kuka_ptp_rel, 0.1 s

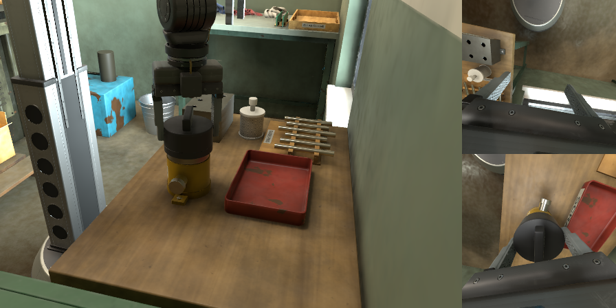R joints 98 47 -129 96 -56 2 -163, 504 -404 120, 0 0 -100, 86 52 0, 87. L joints 104 17 -108 117 -72 6 -171, 442 118 242, 0 0 -100, 0 100 0, 110. Torso joints 881. Camera 738 -982 403, -23 85 -47, 96 27 4

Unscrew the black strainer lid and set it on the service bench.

R: PTP_REL {A1 0.50, A2 0.22, A3 0.06, A4 0.42, A5 -0.39, A6 0.12, A7 0.12}
R: GRIP(72.3)
L: PTP_REL {A1 0.00, A2 -0.02, A3 0.01, A4 0.04, A5 -0.01, A6 -0.01, A7 0.06}
